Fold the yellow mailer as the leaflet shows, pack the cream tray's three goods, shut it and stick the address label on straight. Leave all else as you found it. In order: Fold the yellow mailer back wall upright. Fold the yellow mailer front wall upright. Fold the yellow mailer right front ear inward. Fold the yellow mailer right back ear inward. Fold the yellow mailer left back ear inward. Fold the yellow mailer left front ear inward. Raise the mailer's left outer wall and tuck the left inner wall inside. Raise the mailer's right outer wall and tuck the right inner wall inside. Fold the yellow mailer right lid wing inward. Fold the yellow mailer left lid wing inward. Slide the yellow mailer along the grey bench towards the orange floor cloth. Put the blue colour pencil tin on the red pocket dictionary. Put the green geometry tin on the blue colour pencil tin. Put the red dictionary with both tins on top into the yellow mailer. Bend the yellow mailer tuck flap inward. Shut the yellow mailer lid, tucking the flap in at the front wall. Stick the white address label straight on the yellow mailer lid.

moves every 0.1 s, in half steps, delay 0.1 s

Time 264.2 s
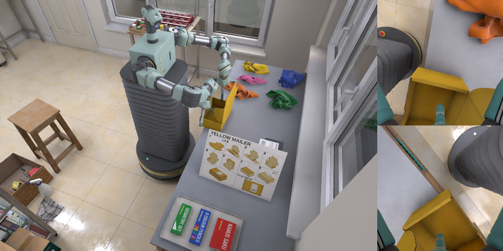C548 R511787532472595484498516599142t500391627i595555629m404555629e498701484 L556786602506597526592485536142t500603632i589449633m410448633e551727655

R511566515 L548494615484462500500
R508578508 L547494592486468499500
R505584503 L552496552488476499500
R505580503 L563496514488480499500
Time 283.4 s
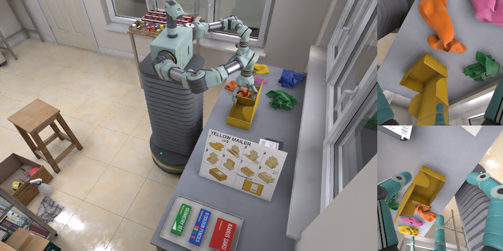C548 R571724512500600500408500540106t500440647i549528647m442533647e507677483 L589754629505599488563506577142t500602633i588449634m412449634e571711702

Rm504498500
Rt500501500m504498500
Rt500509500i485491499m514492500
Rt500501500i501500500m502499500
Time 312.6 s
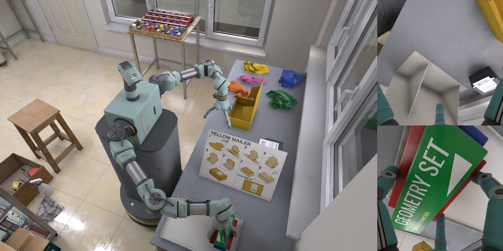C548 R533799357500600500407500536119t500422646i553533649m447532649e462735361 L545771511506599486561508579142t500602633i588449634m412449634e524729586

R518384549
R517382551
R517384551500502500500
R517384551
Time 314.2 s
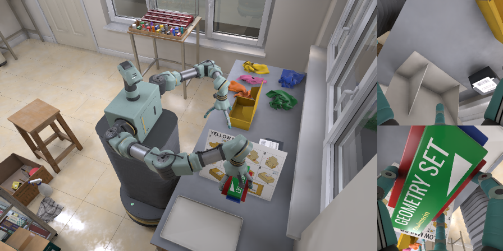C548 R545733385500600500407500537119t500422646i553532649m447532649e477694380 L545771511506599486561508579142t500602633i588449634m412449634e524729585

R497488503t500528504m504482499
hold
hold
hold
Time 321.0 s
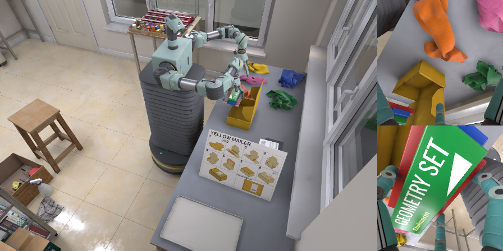C548 R566771566499600500408500539119t500422646i553532649m447532649e530708505 L589771632506599486560508580142t500602633i588449634m412449634e567730706

R567584484
R559570482
R546552486
R526530491
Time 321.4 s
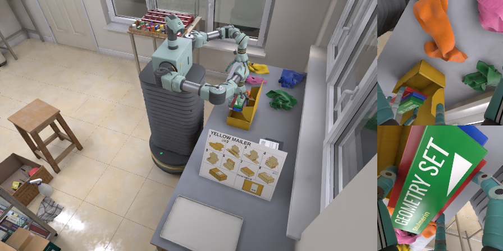C548 R576786565499600500408499539119t500422646i553532649m447532649e534721509 L589771632506599486560508580142t500602633i588449634m412449634e567729706

hold
hold
R498496498
hold
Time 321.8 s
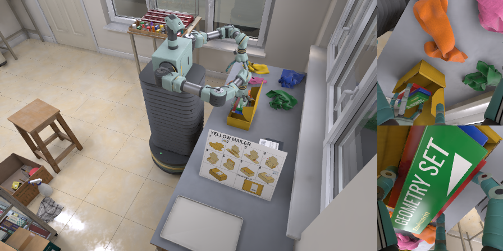C548 R580790564500600500408500539119t500422646i553532649m447532649e534725510 L589771632506599486560508580142t500602633i588449634m412449634e567729706

hold
hold
hold
R498494498
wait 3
R510506494
R519520490
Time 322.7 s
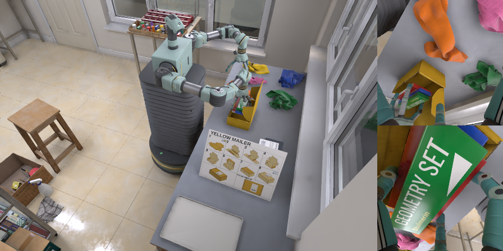C548 R580790564500600500408500539119t500422646i553532649m447532649e534725510 L589771632506599486560508580142t500602633i588449634m412449634e567729706

R519542490
R510560494
R500582498
R498594500
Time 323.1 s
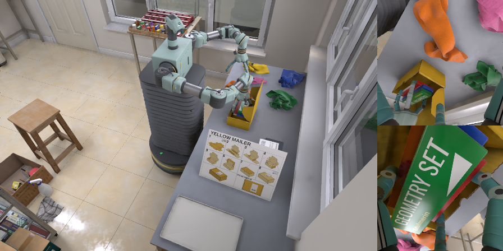C548 R583797562500600500408500539119t500422646i553532649m447532649e535729511 L589771632506599486560508580142t500602633i588449634m412449634e567729706

R496586499
R496566499
R496544499
R496530499
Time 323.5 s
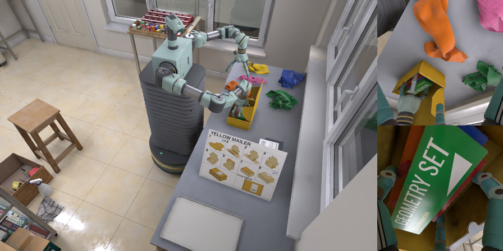C548 R583810562500600500408500539119t500422646i553532649m447532649e534739513 L589771632506599486560508580142t500602633i588449634m412449634e567729706

R498518500
hold
R498500500
hold
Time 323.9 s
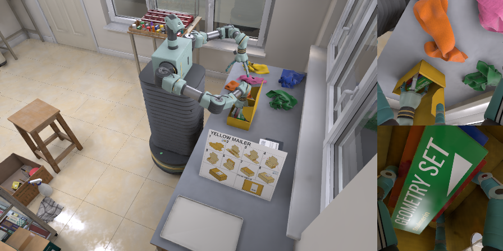C548 R583814562500600500408500539119t500422646i554533649m447532648e534742513 L589771632506599486560508580142t500602633i588449634m412449634e567729706

hold
R498496500
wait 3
R498498500500500500500t500517504i496494501m505493501
Rt500503501i500498500m500498500
Rt500499500i501500500m499500500
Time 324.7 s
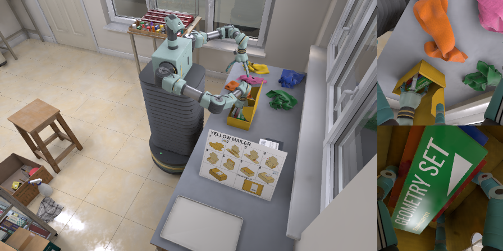C548 R583813562500600500408500539120t500422646i553533649m447533648e534742513 L589771632506599486560508580142t500602633i588449634m412449634e567730706

Rt500497499i503500500m497500500
Rt500497499i504501500m496501500
Rt500496500i507503500m491503500
Rt500496500i516507498m483507498
Rt500498501
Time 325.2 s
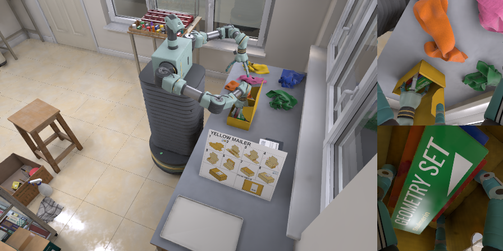C548 R583814562500600500408500539132t500416645i559536649m441536649e534742514 L589771632506599486560508580142t500602633i588449634m412449634e567730706

Rt500501501m491504498
hold
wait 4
R498500500
R498506500
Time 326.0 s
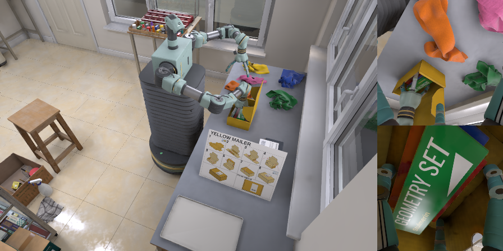C548 R583814562500600500408500539142t500416646i572542647m429541647e534742514 L589771632506599486560508580142t500602633i588449634m412449634e567729706

R496500499
R496470499500500498500
R494430499t500501501
R494386499
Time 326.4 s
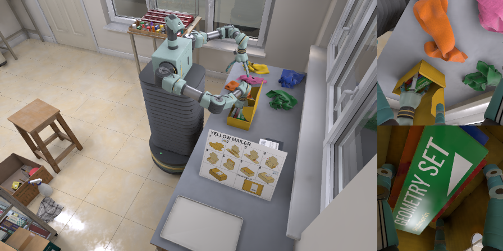C548 R583813562500600500408500539142t500416646i572542647m429541646e534742514 L589771632506599486560508580142t500602633i588449634m412449634e567730706

R494370501t500501500
R494382501
R494414501
R496450499
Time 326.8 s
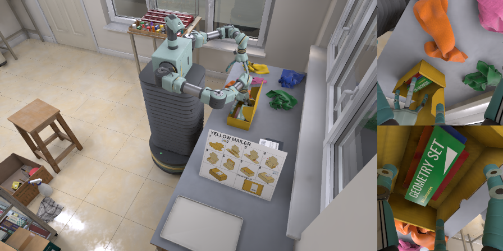C548 R583795563501600500408501539142t500418646i572542647m429541646e534730511 L589771632506599486560508580142t500602633i588449634m412449634e567729706

R496476499
hold
hold
hold
R470496514
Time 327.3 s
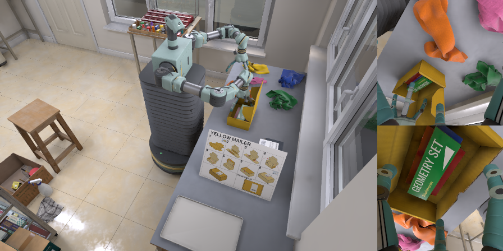C548 R583791563500600500408500539142t500418646i572542647m429541646e535726511 L589771632506599486560508580142t500602633i588449634m412449634e567730706

R441498526
R412498536
R399498533
R402496507
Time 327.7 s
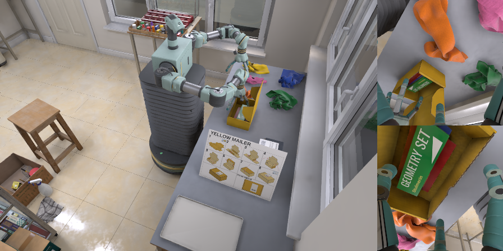C548 R574791566501600500408501539142t500418646i572542647m429541646e534725509 L589771632506599486560508580142t500602633i588449634m412449634e567729706

R414496473
R426496428
R433496393
R437494369
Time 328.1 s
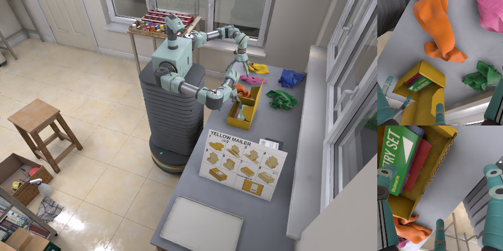C548 R561790562501600500408501539142t500418646i572542647m429541646e529723502 L589771632506599486560508580142t500602633i588449634m412449634e567730706

R437494357
R438494355 L497498505502502500500
R437494357
R450494362500502502500 L494492480497492497500
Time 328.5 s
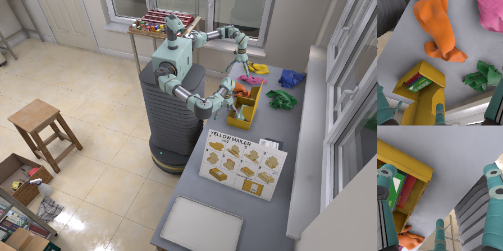C548 R552790540501600500408501539142t500418646i572542647m429541646e514723485 L589771632506599486560507579142t500602633i588449634m412449634e567730706

R468492368500506502500 L490484444490480492500
R501492373500514502500 L487476411483470486500
R529490375500522500500 L485472392479462483500
R552490376500528500500 L484470384477460483500
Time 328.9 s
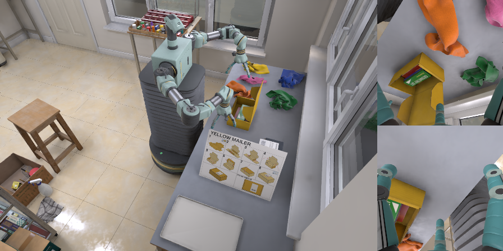C548 R549789520500600500410500543142t500418646i572542647m429541646e498723473 L588769624511598482553509585142t500602633i588449634m412449634e569729703

R563488381500532500500 L483470382477460483500
R576484388498530498500 L484468384477460483500
R589478401497524495500 L484468384478460481500e538482392
R609470424494514490500 L489466381476458480500e535482385
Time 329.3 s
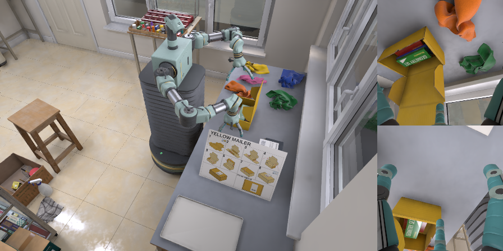C548 R559787501500600501418500557142t500418646i572542647m429541646e494723472 L587765606525594475534515593142t500602633i588449634m412449634e576726690

R625462443492506488500 L493466374476460480500
R638458461491498486500 L502468367478460481500
R640454469491496484500 L510468361480462479500
R627458479493494484500 L519470357484466480500
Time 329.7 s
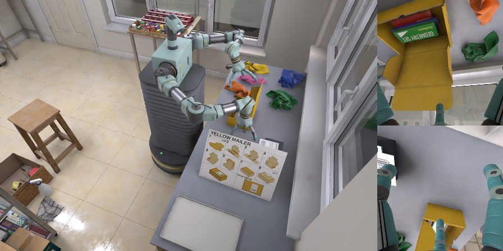C548 R579782492505600498420506560142t500418646i572542647m429541646e504723477 L587760586540587472516523596142t500602633i588449634m412449634e581722671

R608464493493496486500 L523472358486470479500e498482348
R585472523 L525478375488476481500e492498367
R568478556495498493500 L529486396491480484500
R557480594 L546504422
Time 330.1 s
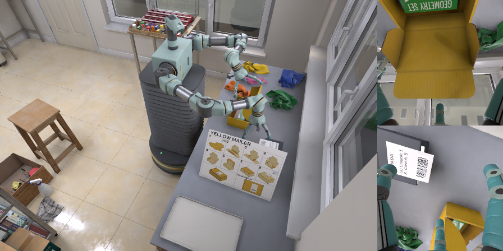C548 R596778491511599495419512558142t500418646i572542647m429541646e517722488 L591756564554580474503529596142t500602633i588449634m412449634e582717648

R550484619 L562522440495492493500
R540488617 L568532460497498497500
R530492599 L561530472
R517494563 L542520485
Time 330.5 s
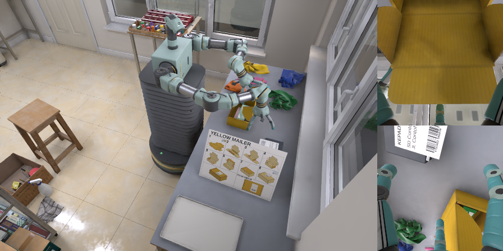C548 R604776507513599494419514557142t500418646i572542647m429541646e525720497 L601759555557578475500531595142t500602633i588449634m412449634e581722638

L520510492
hold
hold
hold
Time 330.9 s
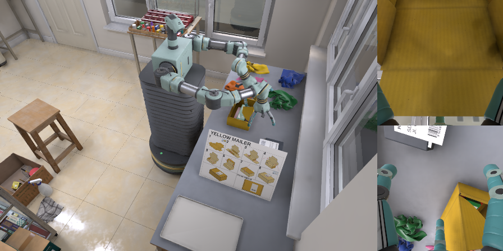C548 R605775513513599494419514557142t500418646i572542647m429541646e528720501 L605761553558578474500531595142t500602633i588449634m412449634e581726637

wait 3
R497496503 L497496503
hold
R497496505 L499496504
hold
hold
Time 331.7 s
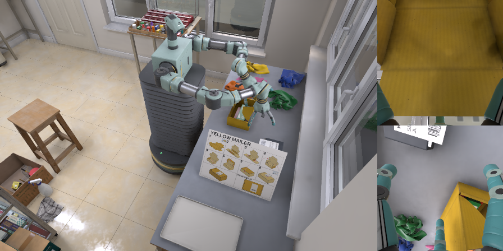C548 R605775513513599495419514557142t500418646i572542647m429541646e528720501 L605761553558578474500531595142t500602633i588449634m412449634e581726637

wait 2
Rt500492496i506503495m493504495 L502510502
Rt500484490i514507489m486508489 L506522501
Rt500480487i517510487m483510487 L499528504
L488524508497500495500
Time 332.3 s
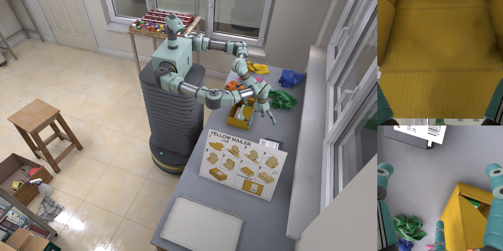C548 R605775513513599495419514557142t500410642i576544643m423544643e528720501 L606762553557578474500531595142t500602633i588449634m412449634e581727637

L470516516495500487500
Rt500499498 L456516521490500479500
L459528520489500475500
L468544515487500475500
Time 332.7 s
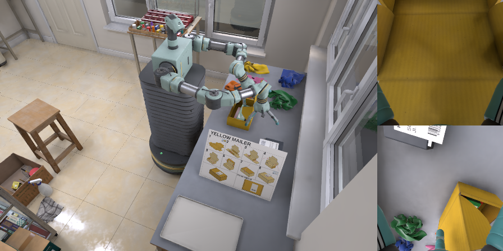C548 R605775513513599495419514557142t500396632i589552634m411551633e528720501 L603766555562574473502533594142t500602633i588449634m411448633e581730639

L489562506489500475500
R500500500 L507582497489500477500m501501501
L524598491489500475500
L538594486486500470500
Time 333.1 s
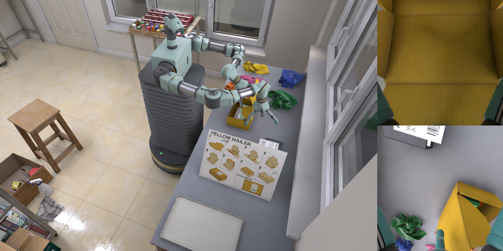C548 R605775514513599494419514557142t500398632i589552633m411551633e529720501 L599770556572562468507539592142t500602633i588449634m411448633e580738641

L540576484483500464500m501501501
L534562485483500464500m501501501
hold
Rm499503499 L509518496495502487500
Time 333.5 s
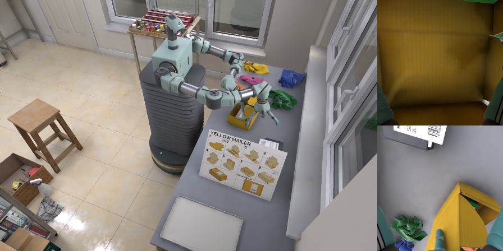C548 R606776513513599495420513558142t500398632i589552633m411550634e529720501 L606783553581546464514545588142t500602633i588449634m411449633e577751642

Lm502501501
hold
Rm500503498 Lm503501502
Rm500503498 L500502502
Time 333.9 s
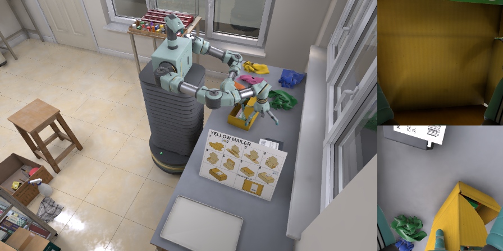C548 R605776513513599494420514558142t500397632i589552633m411550634e529720501 L607785553584539462518546587142t500602633i588449634m410449633e576753642

Lm503501502
L500504500
Rm498504498 L502508498m504501502
hold
L490480506505500507500
L472448516509500516500m504500502
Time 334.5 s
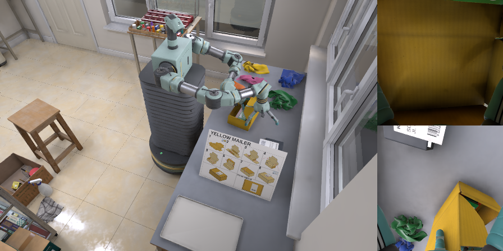C548 R605775513513599494420514558142t500397632i589552633m410551633e529720501 L607785553584539462518546587142t500602633i588449634m411449633e576754642

Rm499503497 L454420525514500528500m504500502e516452500
Rm499502498 L440408530519500537500e518436492
Rm500499500 L429416534522500542500e518428485
Rm499498500 L419430535521500544500m499500500e516424485
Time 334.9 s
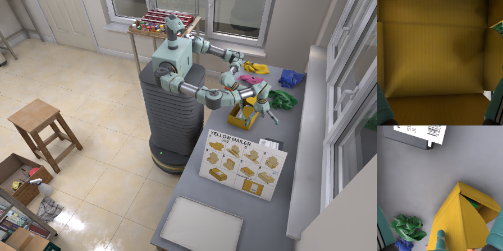C548 R605776513513599494419514557142t500397632i589552633m411554633e528720501 L601775556577553465511543590142t500602633i588449634m414449635e578749643

L400440544521500544500m498500499e514406483
L383444550521500544500e512388482
L373450556522500542500m498500499
L372458560522502542500
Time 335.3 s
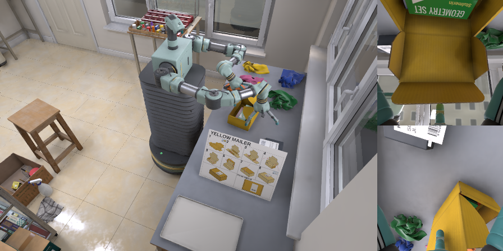C548 R605775513513599495419514557142t500397632i589552633m410552633e528720501 L585767562563572471503535594142t500602633i588449634m413449634e581735641

L377478565522508540500
L382498570524514540500e501452513
L387516576524520540500
L392526574524522542500
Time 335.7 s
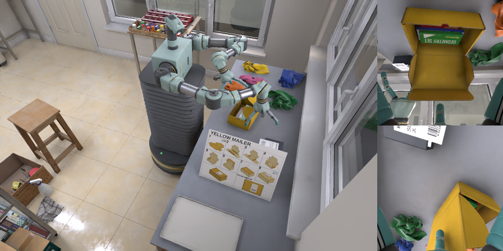C548 R605775513513599495419514557142t500397632i589552633m410552633e528720501 L566764572545586478501525597142t500602633i588449634m411449634e581718640

L407542561522524538500
L421562544520524531500
L438586523519524525500e500594498
L446606511518524522500e493620492
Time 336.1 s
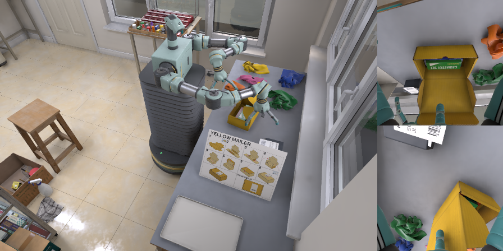C548 R605775513513599495419514557142t500397632i589552633m410552633e528720501 L552772581525595483509515598142t500602633i588449634m411449634e582720643

L452620504518526520500e486636491
L455620500516526520500e479638495
L463602502513522517500e475618501
L471576502510516512500e477592501
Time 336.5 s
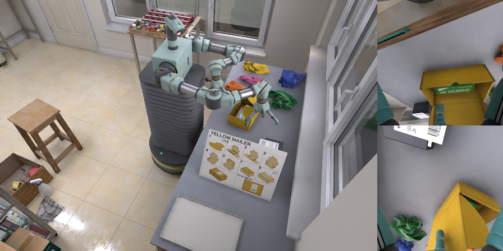C548 R605775513513599495419514557142t500397632i589552633m410552633e528720501 L544790581512599490521507597142t500602633i588449634m411449634e580739641

L481544502e485556503
L490522500e491530502
hold
hold
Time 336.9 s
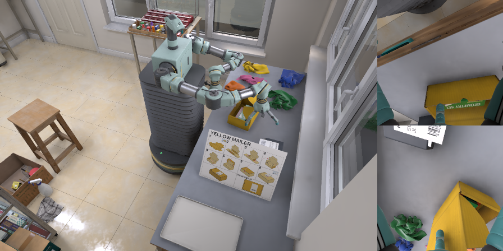C548 R605775513513599495419514557142t500397632i589552633m410552633e528720501 L541798581508599493526505596142t500602633i588449634m411449634e578750641

L498498502
hold
L501500504500502500500
R502496502500498500500 L516514510500508500500
R500496502 L533532516500514500500
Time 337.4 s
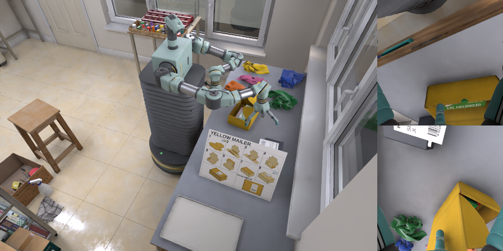C548 R605775513513599495419514557142t500397632i589552633m410552633e528720501 L541798581508599493527505596142t500602633i588449634m411449634e577750641

R485496503500510500500 L551548521500520500500
R465496502500524500500 L558556523500524500500
R449502509500530500500 L555546510e477566550
R441510516502526502500 L546532498
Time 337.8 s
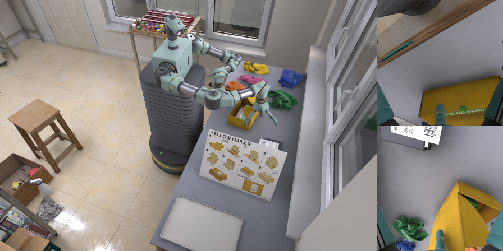C548 R603775514513599494423514562142t500397632i589552633m410552633e528720500 L549805584506599492537505593142t500602633i588449634m411449634e576758649

R440528530503518505500
R443542537505512505500e484510480
R449558538505510507500e490522488
R458566534502508509500
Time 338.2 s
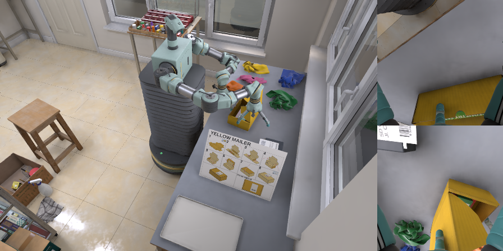C548 R594780517511599494430512570142t500397632i589552633m410550633e523720494 L553809583506599492539505592142t500602633i588449634m412449634e573763652

R468568524500508510500m501503500 L498498502
R476562515496506509500
R486544509496504507500m503504500
Lm499500499
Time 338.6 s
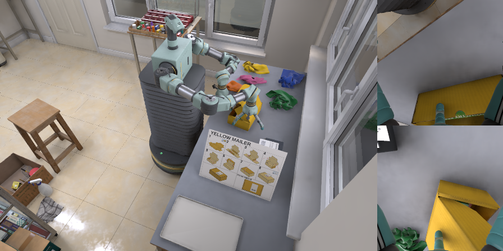C548 R590789520506600495433508574142t500397632i589552633m407550632e523723493 L554809583507599492539505592142t500602633i588449634m412449634e573763652

Rm505503501
R496506501495498503500m505503501
Rm505503501
Rm505503501
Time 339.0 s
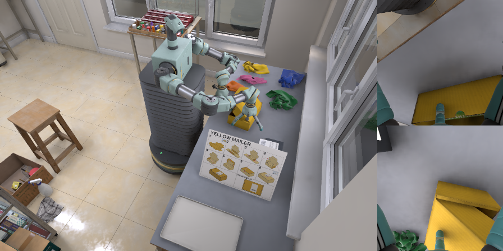C548 R589791521505600495434507575142t500397632i589552633m410552632e523725494 L553809583506599492539505592142t500602633i588449634m412449634e573763652

hold
Rm504502501
L498496500
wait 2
Rm504501501 L483478511503500503500
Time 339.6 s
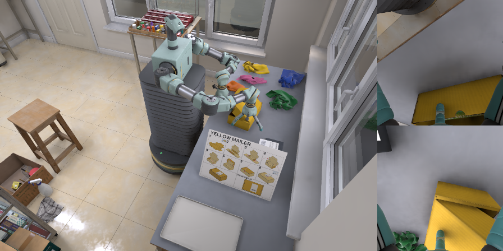C548 R589791521505600495434507575142t500397632i589552633m410552633e523725494 L553809583506599492539505592142t500602633i588449634m412449634e573763652

L468460524509500506500
L459440530511500506500
Rm504501501 L458428532511500506500
Rm503501501 L468406526e530402484
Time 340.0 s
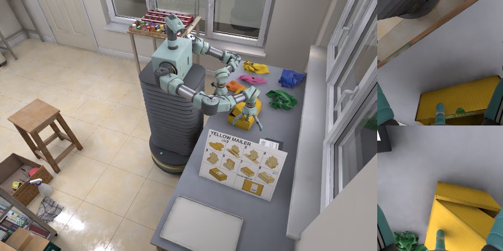C548 R589791521505600495434507575142t500397632i589552633m411552633e523725494 L550804586504600495539503592142t500602633i588449634m412449634e576757651

L477386522e529390488
L486386515e524396493
L494400509
L509420498
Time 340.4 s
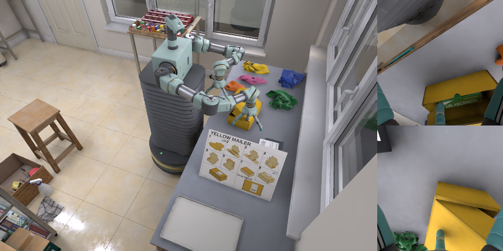C548 R589791521505600494434507575142t500397632i589552633m411552633e523725494 L546789589503600497539501592142t500602633i588449634m412449634e581741649

L526438485
Rm503501501 L538462478
L540488474
L531522480
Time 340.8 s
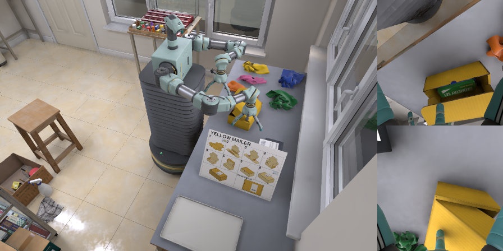C548 R589791521505600494434507575142t500397632i589552633m411552633e523725494 L549778588502600498539501592142t500602633i588449634m412449634e582731648

L521548488e493564505
Rm502501501 L516562491
L519564490
L524556485
